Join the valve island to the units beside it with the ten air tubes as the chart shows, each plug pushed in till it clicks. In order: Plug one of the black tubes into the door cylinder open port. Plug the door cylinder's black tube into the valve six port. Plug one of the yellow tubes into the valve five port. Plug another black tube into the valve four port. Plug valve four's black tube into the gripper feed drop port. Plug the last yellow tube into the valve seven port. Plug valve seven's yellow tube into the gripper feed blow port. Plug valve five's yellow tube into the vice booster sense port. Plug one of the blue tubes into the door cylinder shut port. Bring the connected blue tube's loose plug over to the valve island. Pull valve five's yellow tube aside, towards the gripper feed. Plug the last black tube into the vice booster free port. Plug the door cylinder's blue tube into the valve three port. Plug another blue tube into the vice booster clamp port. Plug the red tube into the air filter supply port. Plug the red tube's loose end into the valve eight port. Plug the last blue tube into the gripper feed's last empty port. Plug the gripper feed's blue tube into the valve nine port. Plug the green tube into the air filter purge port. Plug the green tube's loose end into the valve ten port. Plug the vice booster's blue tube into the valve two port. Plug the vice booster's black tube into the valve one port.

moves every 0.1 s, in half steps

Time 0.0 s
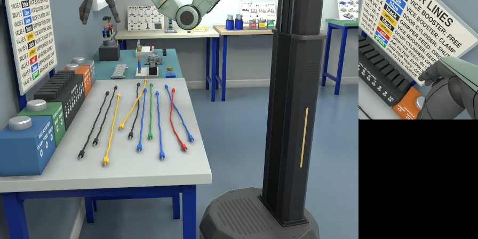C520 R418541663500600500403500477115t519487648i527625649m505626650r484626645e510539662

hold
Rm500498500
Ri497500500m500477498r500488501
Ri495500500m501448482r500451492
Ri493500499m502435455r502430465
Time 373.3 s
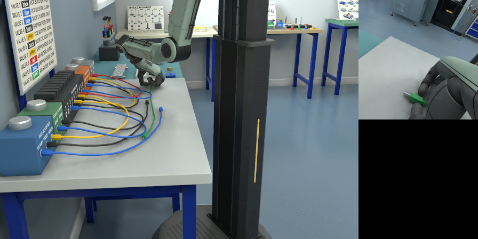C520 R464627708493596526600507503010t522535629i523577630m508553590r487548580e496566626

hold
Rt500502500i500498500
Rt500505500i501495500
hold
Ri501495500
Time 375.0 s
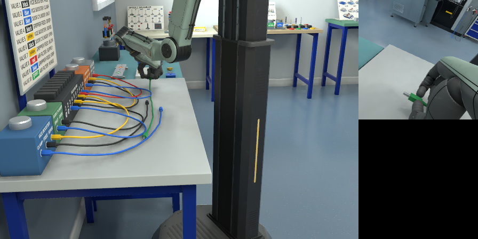C520 R464617708492596526600507503000t523541629i524568631m508552581r487548572e496566625

Ri501495497r500501497
Rt500503499i501496498m500501497r500501497
Rt500502499i500497498m500501499r499502499
R503498504t500503499i501496498m500501501r499501501
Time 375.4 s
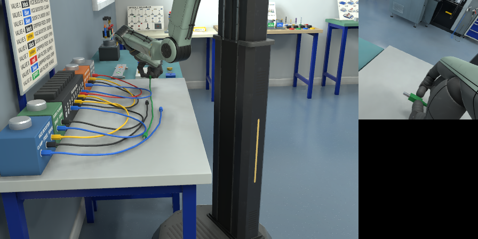C520 R464617709493596526600507503001t522541629i524568631m508553578r486550569e496566626

R512494521500492500500t500506498i501493497
R520490541500484500500t501509496i502491495m500501500r501500500
R525488553500474500500m500500498r500501498
R526486560500466500500t501511495i502489494
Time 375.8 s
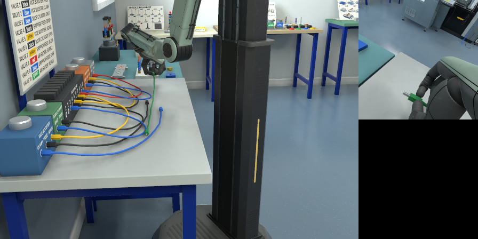C520 R467615716489596524599507515001t523541629i525568631m508554578r487551570e497566627

R524484564498464499500t501512494i502488493m500500498
R515482564498464499500t501513494i502487493
R500482563500464500500t501514493m500500501
R486482560500464500500i503486492r500499501
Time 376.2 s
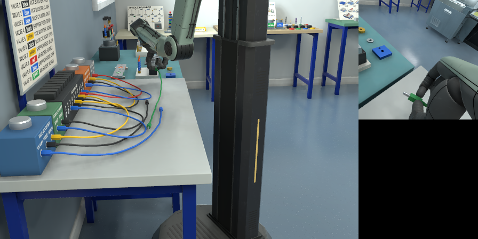C520 R470611732483597518590507544000t523542629i524568631m508554577r486551569e499566631

R470484555500464500500t501515493
R456484547500462500500i503485491
R447486534501462498500t501515492i502484490
R440486521503464499500
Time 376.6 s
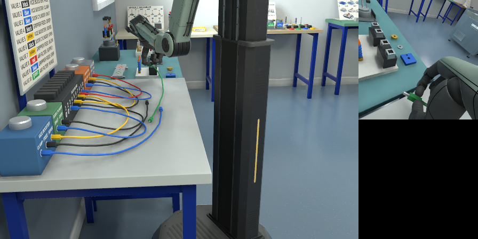C520 R460608741480597512574507567000t523542629i527568631m508553578r486551569e496563637

R435490510500464500500t502516491i501483489
R432492502500462500500
R433494496500462500500t503517490i503482488r500501499
R436496490500464500500
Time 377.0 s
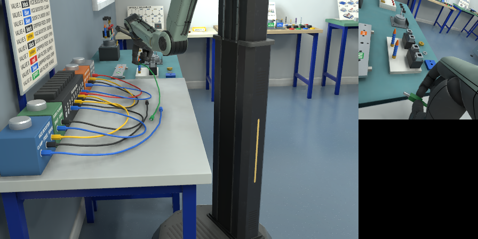C520 R445606741478597506553507585000t523542629i524568631m508553578r486551569e493562638

R436498486500464500500t502519490m500500499
R435498483500464500500i504481487
R435500483500464500500t502520489r500500499
R435504483500462500500
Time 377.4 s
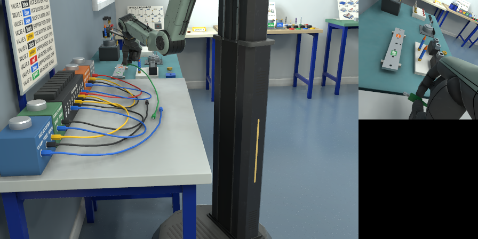C520 R433606737479598500531506595000t523542629i525568631m508553577r486552568e490561638

R438508485498462499500
R437512487498464499500
R443518489500468500500t503520489i504480486m500501499
R451524491499472502500
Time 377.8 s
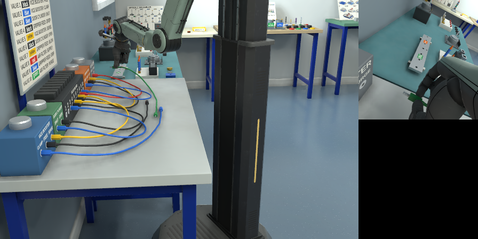C520 R418610734481598493502507600000t523542629i525568631m508554576r486551568e487559640

R460530491499482502500
R467530495502492501500
R481520497
hold
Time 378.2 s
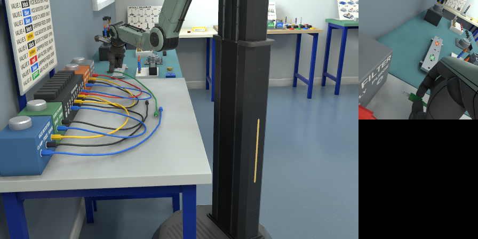C520 R412615733481598493495507600000t523542629i524568631m508554576r486551568e484558642

R501500498499500502500t502518490i504481488m500500499
Rt501514493i503485491r500501499
Rt501510495i502489493m500500498r500501498
Rt500509496i501490494m500500499r500501499
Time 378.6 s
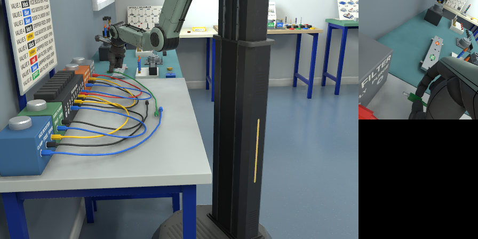C520 R412615733481598492495507600000t523542629i525568631m508554575r486552566e484558641

Rt501509496
Rm500500501r500500501
hold
hold
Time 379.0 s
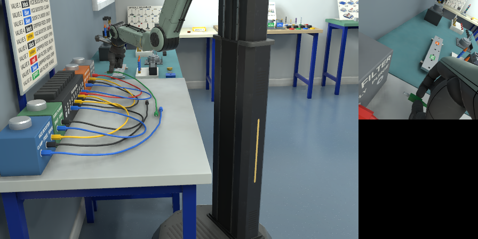C520 R412615733481598492495507600000t523542629i524568631m508554575r486552567e485558641

R475500501500498500500
R453500501500494500500
R446500500501494503500t501510495i502489493r500499500
R456500498501496503500t501513494i503487492
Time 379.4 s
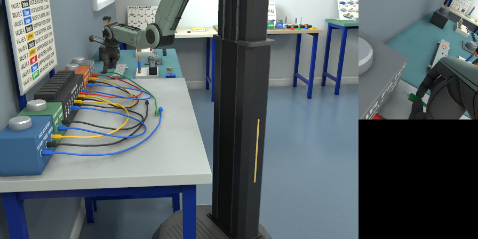C520 R403615733480598491492507599000t523542629i524568631m508554575r486552567e480555644

R476498499t501515492i503485490
Rt501514493i503486491
Rt501509496i500490494r500501499
hold
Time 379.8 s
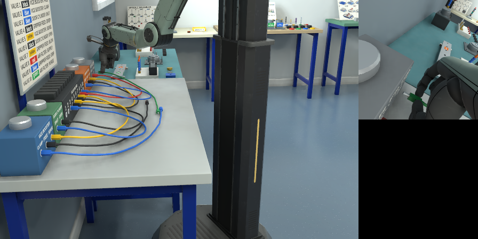C520 R401615733480598492491507599000t523542629i526568631m508554575r486552567e478554645

hold
Rr500500501
hold
hold
R494500499
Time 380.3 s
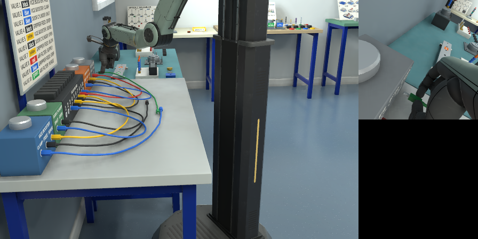C520 R401615733480598492491507599000t523542629i525568631m508554575r486552567e478554645

R487500498
R487500500
R489500499
R489498499
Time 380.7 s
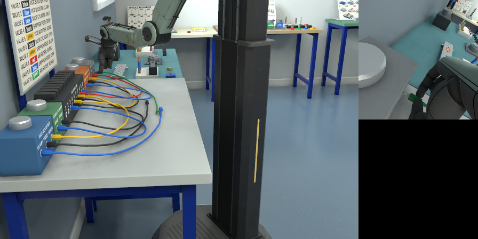C520 R398615733480598492491507599000t523542629i525568631m508554575r486552567e476553645

R487498498
hold
Rt501512494i502488492r500499500
Rt502514493i503486491
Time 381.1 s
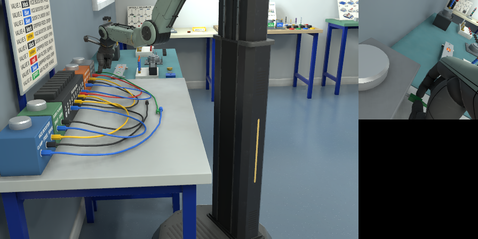C520 R397615733480598492492507599000t522542629i524568631m508554575r486552567e476552646

Rt502516492i503484490
R494500499t503519490i504482488
R489500499t503520488i504480486
R484498496t502515492i501484490
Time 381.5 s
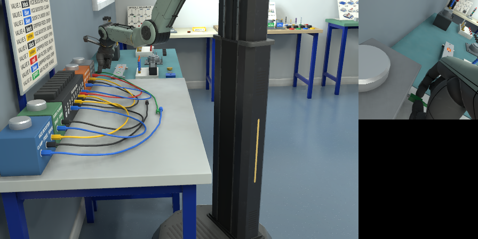C520 R396615733480598492492507599000t522542629i525568631m508554575r486552567e475552646

R487498498t501505498i501494497
Rt500499500i501500500
Ri499501500
Rt501499500
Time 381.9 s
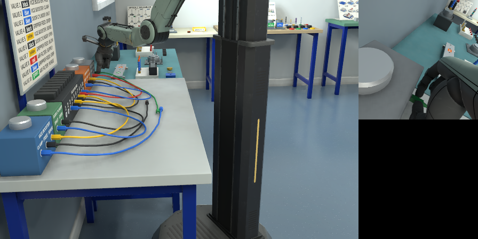C520 R395615733480598492492507599001t522541629i526568632m508554575r486552567e474551646

Rt501499500i500502500
Rt501496500i500504500
Rt501493499i499509499m500499504r500499503
Rt500495499i498506499m500498508r500499506
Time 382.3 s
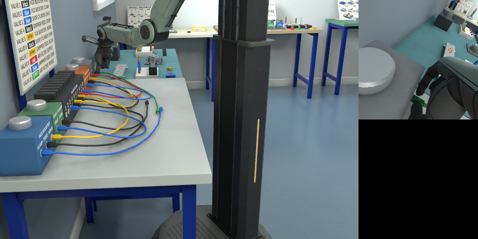C520 R395615732480598492491507599009t523536629i526575631m508554577r486551569e474551646

Rt500499499i498503499m500498509r500499507
R503500499t499502500i498500500m500499509r500499507
R521502499501504498500m500500506r500499506
R538504501499506497500m500500504r501498505
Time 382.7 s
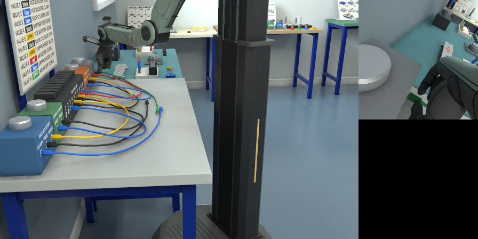C520 R398616732480598492493507600008t522537629i524576631m508552588r486549578e475552646

R530504499
R509500500500502500500
R500500500
Ri500498500m499501501
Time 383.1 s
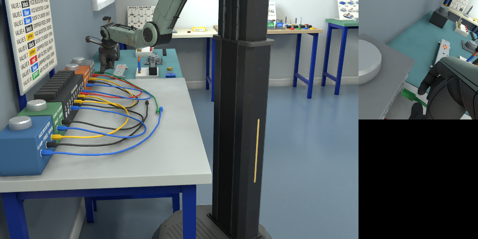C520 R401616732480598492495507600008t522537629i523576631m508552589r487548580e477554645

Rt500504500i500495500
Ri501495500
Ri501495500
Ri501494500
